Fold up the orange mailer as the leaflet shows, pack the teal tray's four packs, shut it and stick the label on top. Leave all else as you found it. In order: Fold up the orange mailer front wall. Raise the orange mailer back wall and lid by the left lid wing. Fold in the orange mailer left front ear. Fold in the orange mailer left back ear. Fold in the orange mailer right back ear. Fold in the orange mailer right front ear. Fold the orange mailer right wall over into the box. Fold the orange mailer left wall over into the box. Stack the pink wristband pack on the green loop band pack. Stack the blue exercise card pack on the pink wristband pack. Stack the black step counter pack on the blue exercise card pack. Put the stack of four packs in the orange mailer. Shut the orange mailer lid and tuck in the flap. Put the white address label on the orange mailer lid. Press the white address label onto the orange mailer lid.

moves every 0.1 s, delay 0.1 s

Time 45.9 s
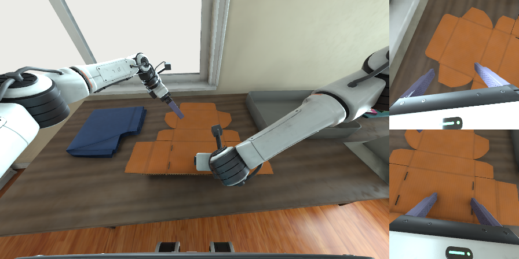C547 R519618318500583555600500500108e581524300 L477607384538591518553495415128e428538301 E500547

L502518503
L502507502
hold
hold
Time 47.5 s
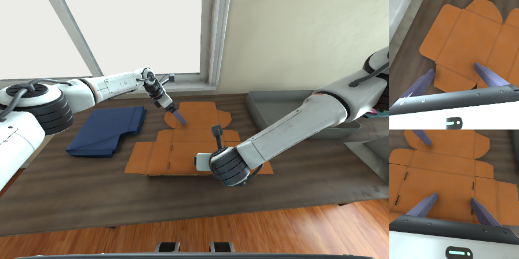C547 R519618318500583555600500500108e581524299 L479617382537590522555498416128e425541300 E500547

L504482491497501499500
L503478488497502499500
L503477485497503499500
L503478482497503499500
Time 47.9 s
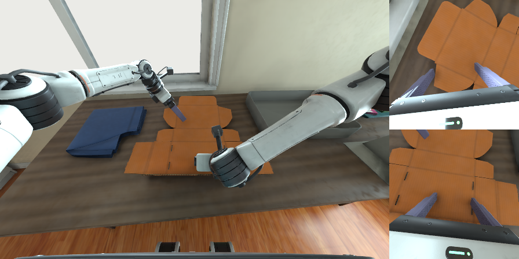C547 R519618318500583555600500500108e581524299 L478608381537590522554499416128e421536300 E500547

L503481479496504499500
L503485480495504500500
L501493492
L500503507496500499500
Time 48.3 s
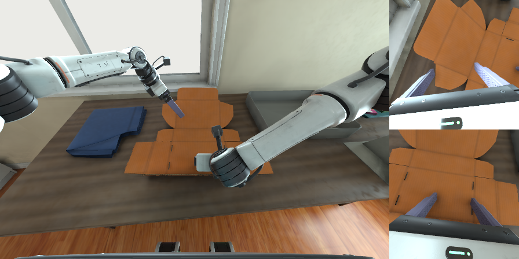C547 R519618318500583556600500500108e581524300 L478598376538590521549499413128e415530298 E500547

L500521521497497498500
L501536531498494499500
L501542525499495500500
L501539511
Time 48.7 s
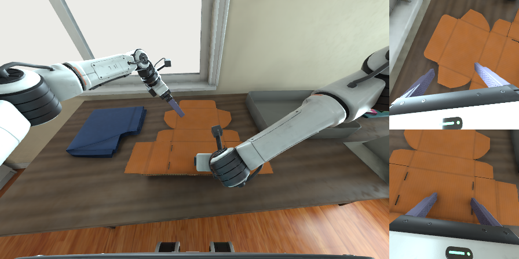C547 R519618318500583556600500500108e581524300 L478605383538590519553496415128e425536301 E500547

L499526504
L500512503
L501504502
hold
